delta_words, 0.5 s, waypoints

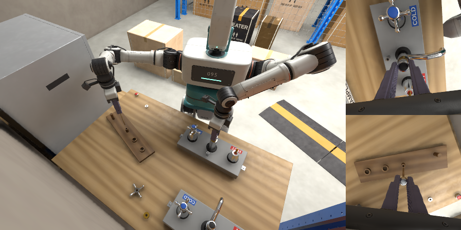R -290 658 575, 0 100 0, -35 0 94, 17. L 182 711 447, 0 100 0, 57 0 82, 26. Base. Camera 870, -2 78 63, 100 3 0

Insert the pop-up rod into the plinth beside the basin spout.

R right 0 close 8 L right 0 cw 38 close 8 B500500500
